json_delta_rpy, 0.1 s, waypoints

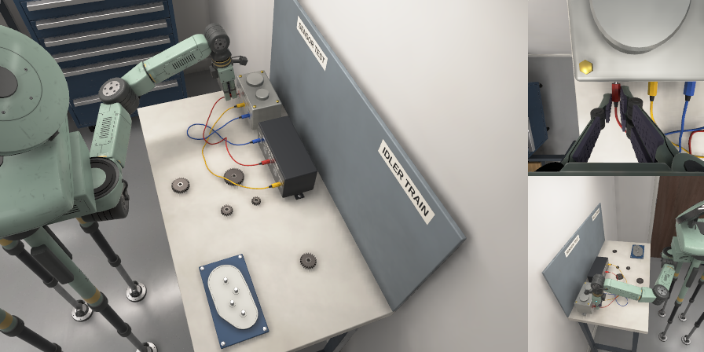R 693 403 60, 14 0 -99, -1 -100 0, 13. Base. Camera 413 -673 1073, 22 54 -81, 94 -33 4

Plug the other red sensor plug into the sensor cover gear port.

{"arm": {"position": {"x": 13.0, "y": 0.3, "z": -0.4}, "rotation": {"roll": -0.1, "pitch": -0.2, "yaw": 0.1}, "grip": 0.00}, "base": {"forward": -0.2, "left": 0.3, "turn_left": 0.0}}
